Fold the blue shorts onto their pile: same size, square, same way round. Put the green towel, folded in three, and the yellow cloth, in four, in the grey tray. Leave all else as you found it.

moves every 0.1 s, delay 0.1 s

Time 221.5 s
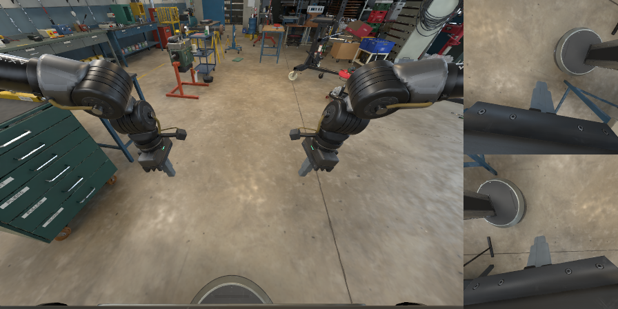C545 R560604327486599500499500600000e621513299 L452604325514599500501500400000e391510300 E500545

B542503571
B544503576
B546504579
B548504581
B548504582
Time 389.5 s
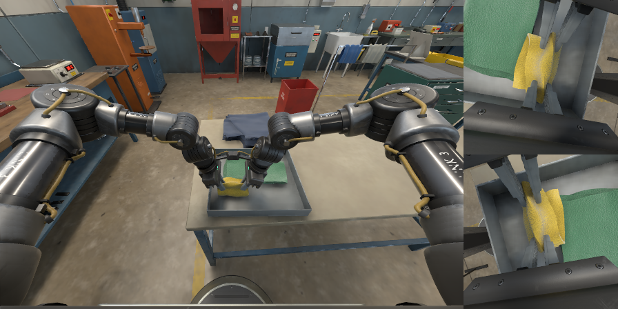C545 R513635332467595500500500600013e592546323 L494635332533594501501500400015e415546322 E500545

R500506482 L500506482
R500504484 L500505484
R500503488 L500503488
R500502494 L500502494
L500501498
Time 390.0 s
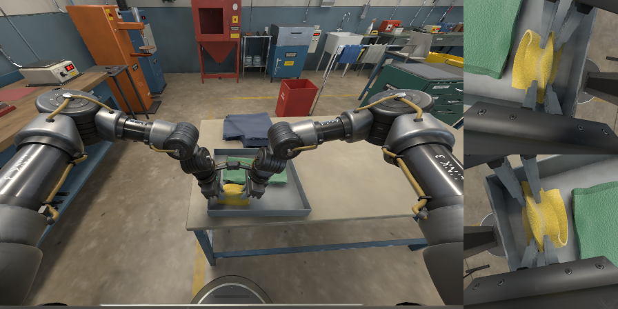C545 R513638325467595500500500600013e592548323 L494638325533594501501500400015e414548322 E500545

hold
hold
R500503499 L500502500
R500506499 L500505500
R501508499 L500508499
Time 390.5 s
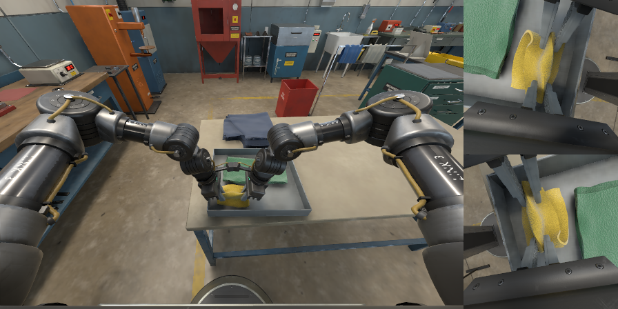C545 R513639325467595500500500600013e592549323 L494639325533594500500500400015e414549322 E500545

R501507500 L500508499499500501500
L500506500499500501505
hold
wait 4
R501503500500500500518 L499503500500500500517
hold
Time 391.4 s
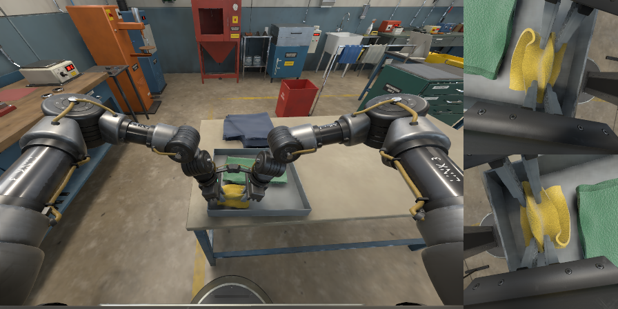C545 R513640325467594500500500600013e593550324 L494640325533594500500500400015e414550323 E500545

hold
R500502501499500499500
hold
hold
hold
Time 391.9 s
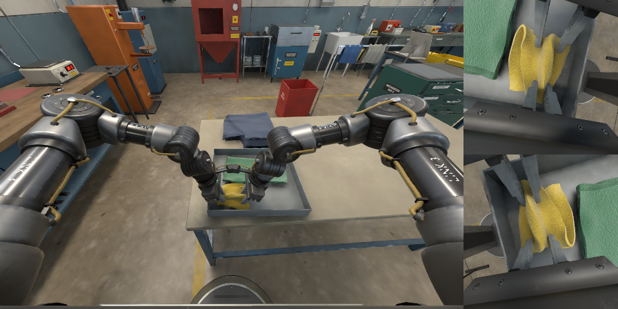C545 R513641325468595500499500600031e592550324 L494641325533594500501500400024e414551322 E500545

L501501500
hold
hold
hold
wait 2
R500501500500500500518 L500501500500500500518
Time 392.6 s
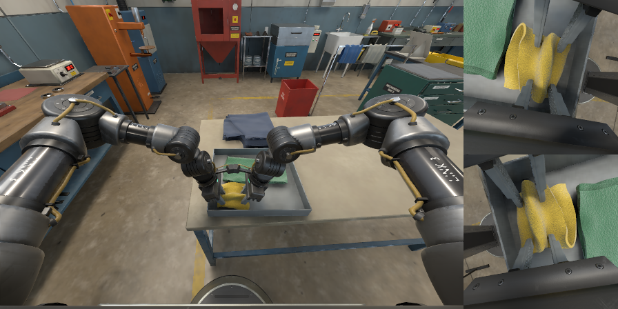C545 R513641325468595500499500600031e592550323 L494641324533594500500500400032e415551322 E500545

hold
hold
hold
hold
hold
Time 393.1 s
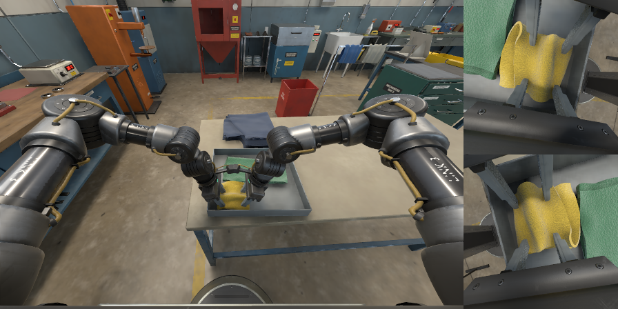C545 R513641325468595500499500600049e592550323 L494641324533594500500500400050e414551322 E500545

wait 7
R500500499500499500523 L500500499500499500523
R500501499500498500500 L500500499500498500500
R500501500500497500500 L500500498500497500500
R500501500500497500500 L500501498500497500500
R500501500500497500500 L500501498500497500500
R500501499500498500500 L500501498500498500500
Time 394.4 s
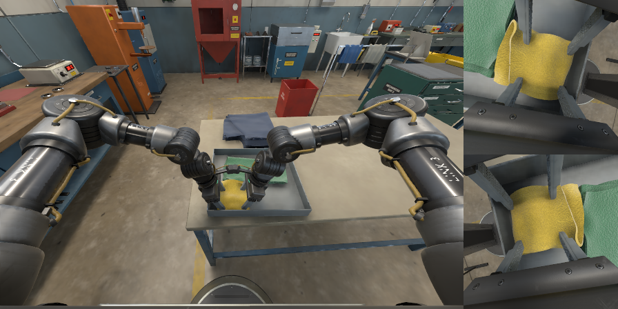C545 R513641325468595499496500600072e592550323 L494641324533594501504500400073e414551322 E500545

R500501499500498500500
hold
L500500500500499500497
L500500500500499500496
L501500500500500500490
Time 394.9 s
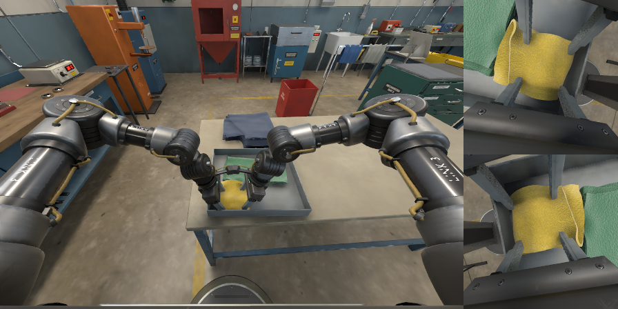C545 R513641324467595498494500600072e592550323 L494641323533594502506500400070e414551322 E500545

L501500500500500500503
hold
L500500500
hold
hold
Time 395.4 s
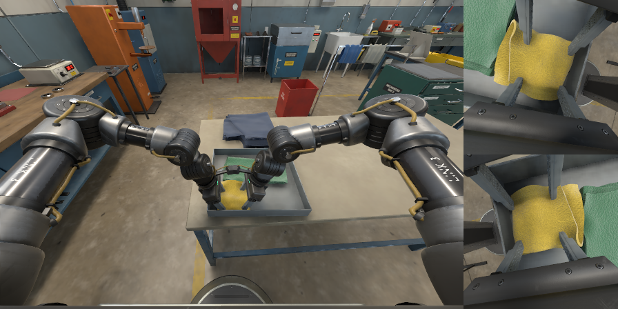C545 R513641324467595498494500600072e592550323 L494641323533594502507500400072e414551322 E500545

hold
R500495500 L500494500
R500487500 L500486500e500486499
R501476500e502479498 L500475500e500477498
R502469499e503472496 L498469499499501501500
R509467498500501498500e507470495 L491467497500501502500
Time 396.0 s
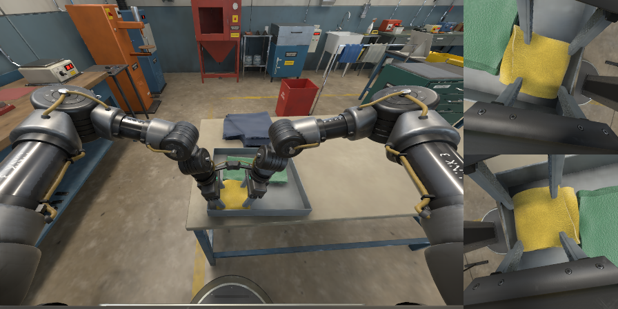C545 R514632324467595498494500600072e593542322 L494632323533595502506500400072e414543321 E500545

R516470496500501497500 L483471495500501503500
R520470497500501496500 L480471496500501504500
R521472495500501496500 L479473495499501505500
R522473495500501495500 L480472495499501505500
R523473495500501495500 L479473495500501504500
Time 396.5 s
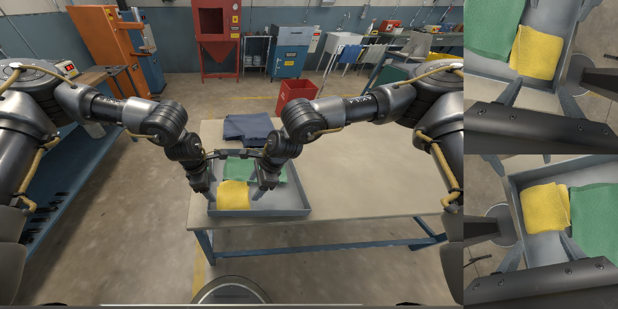C545 R523618322474596499496500600072e599530318 L484618321526597501505500400072e408530317 E500545

R524475494500501496500 L476475495500502504500
R526477493500501496500 L473478494500501504500
R528479492500501496500e517478483 L472478493499501505500
R528479492500501495500 L473479493499501505500
R528479492500501495500 L473479494500501504500e483478482
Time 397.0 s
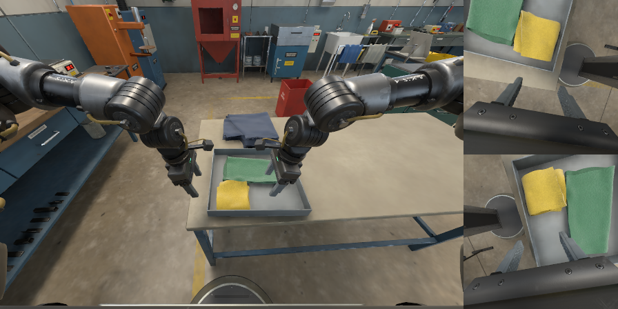C545 R535607319480598500497500600072e606521312 L473607318520598500503500400072e401522312 E500545

R527479492500501496500 L473480494500501504500e483480482
R522483494500501497500 L477483495500501504500
R517488495500501497500 L483488496
R510494498 L491493498
hold
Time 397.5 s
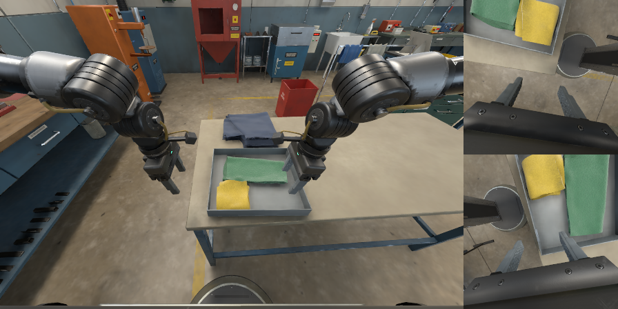C545 R546599317486599500499499600072e614514305 L462599316515599500501500400072e393514304 E500545

hold
hold
L501500500500500501500
hold
L500500500
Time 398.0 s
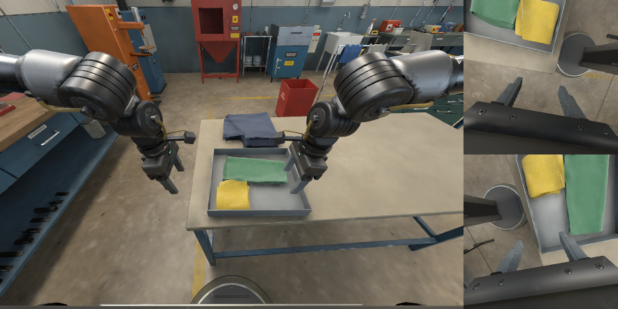C545 R546599316486599500499500600072e614513304 L462598315514599500501500400072e393513304 E500545

hold
hold
hold
hold
hold
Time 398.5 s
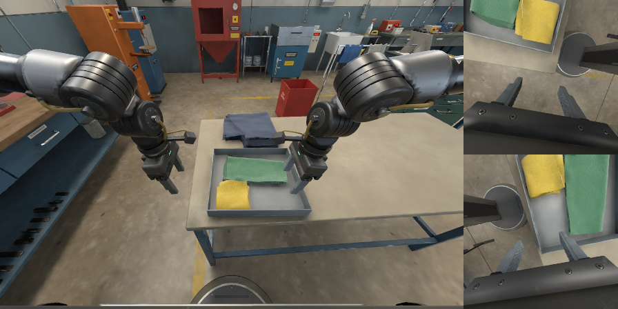C545 R546599316486599500499500600072e614513304 L461599316514599500501500400072e393513304 E500545

hold
hold
